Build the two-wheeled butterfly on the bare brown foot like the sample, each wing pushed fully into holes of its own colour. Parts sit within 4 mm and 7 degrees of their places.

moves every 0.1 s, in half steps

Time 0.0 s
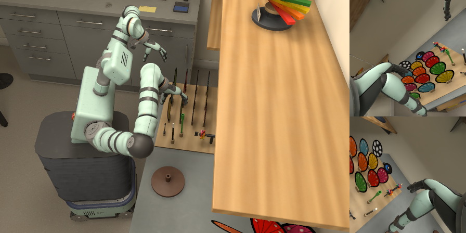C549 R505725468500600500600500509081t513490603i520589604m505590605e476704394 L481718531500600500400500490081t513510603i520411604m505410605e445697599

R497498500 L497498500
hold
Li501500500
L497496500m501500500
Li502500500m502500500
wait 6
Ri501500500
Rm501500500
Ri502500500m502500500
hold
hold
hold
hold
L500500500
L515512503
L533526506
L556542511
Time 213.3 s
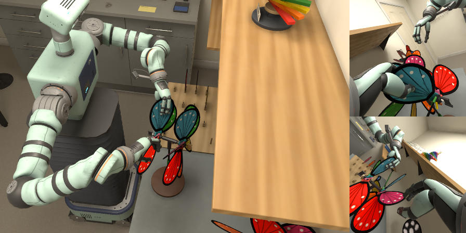C549 R489687374543588521554456572026t513520604i520559606m505558605e398696345 L494698428499592460443532576000t514467603i520457606m506458605e486697531

Lt500501500i500499500
Lt500501499i499498499m500499499
Lt500501499i500498499m500498499
Lt500504500i500493500m500493500
Lt499511501i500488500m500486500
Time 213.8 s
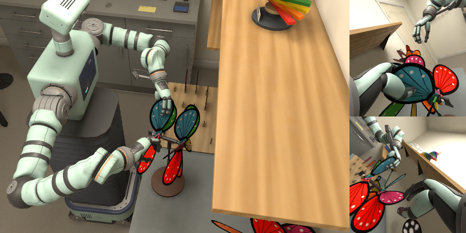C549 R489687374543588521554456572026t513520604i520559606m505558605e398696345 L494698428499592460443532576005t514471603i520454605m506454604e486697531

Lt499513501i500488500m500487501
Lt499507500
Lt500501500
hold
hold
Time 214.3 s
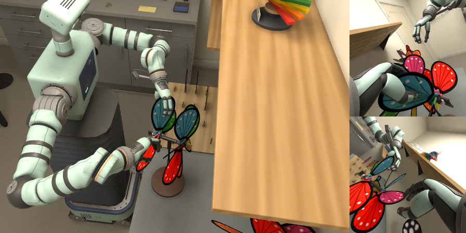C549 R489687374543588521554456572026t513520604i520559606m505558605e398696345 L494698428499592460443532576026t513481604i520442605m506442605e486697531

L497494503
L498492504
L501486507e500500497
L500476510
L503464513
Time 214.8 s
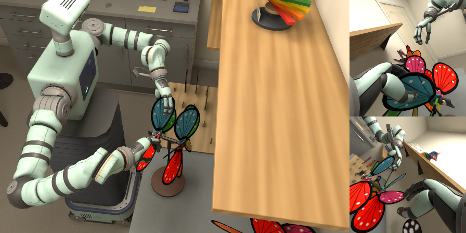C549 R489687374543588521554456572026t513520604i520559606m505558605e398696345 L495696429499592460443532576026t513480604i520442605m506442605e486696531

L504452517
L505442522
L509436526
L511434535
L514438548
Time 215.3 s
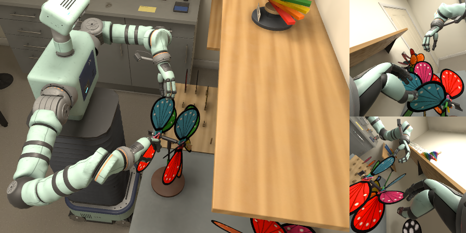C549 R489687374543588521554456572026t513520604i520559606m505558605e398696345 L497680435499592460443532576026t513480604i520442605m506442605e487685535

L521466570
L530498590
L532520598500496500500e492536576
L529532598504492502500e487540575
L526542592507490502500
